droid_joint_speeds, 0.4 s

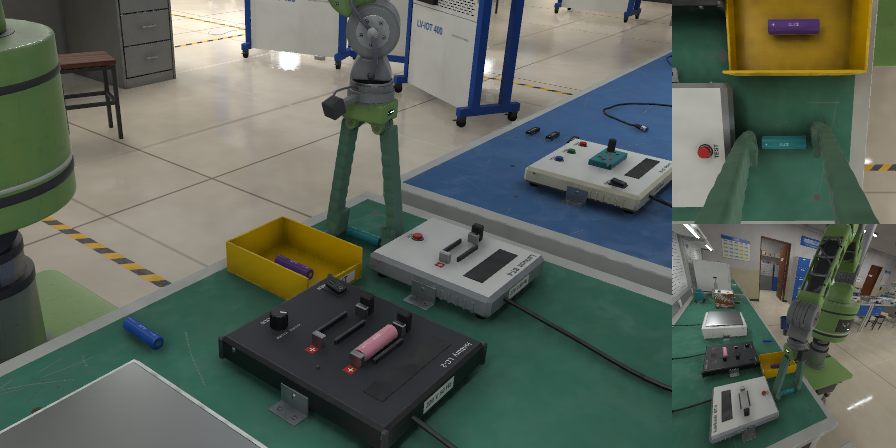R joints 55 62 85 0 33 -63, 427 -521 21, 0 0 -100, -13 99 0, 78. Torso joints 94. Camera -384 -1121 519, 70 57 -44, 64 -77 3

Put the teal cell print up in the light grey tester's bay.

[-0.01, 0.00, 0.01, 0.01, -0.01, -1.85, 0.51, 0.000]
